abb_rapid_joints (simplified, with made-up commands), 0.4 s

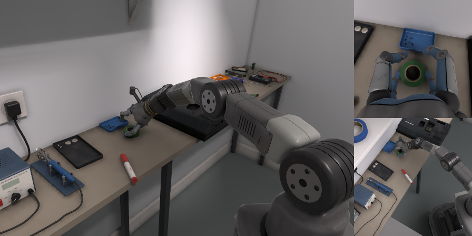R joints 66 77 41 56 28 60, 383 -582 48, 63 -43 -65, -78 -34 -53, 59, tips 0 -23 123, 35 0 124, 0 49 124, -49 0 124. Torso joints 143. Camera 326 336 545, -13 -88 -46, -99 11 6
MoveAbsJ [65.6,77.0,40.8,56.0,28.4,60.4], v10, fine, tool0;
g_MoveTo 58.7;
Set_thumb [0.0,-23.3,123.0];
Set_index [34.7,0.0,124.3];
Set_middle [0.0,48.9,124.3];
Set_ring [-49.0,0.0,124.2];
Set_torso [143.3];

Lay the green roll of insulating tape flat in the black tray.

MoveAbsJ [62.5,65.0,57.6,64.1,26.2,51.2], v200, fine, tool0;
g_MoveTo 44.0;
Set_thumb [0.0,-23.8,123.0];
Set_index [34.1,0.0,124.2];
Set_middle [0.0,41.4,124.2];
Set_ring [-42.4,0.0,124.4];
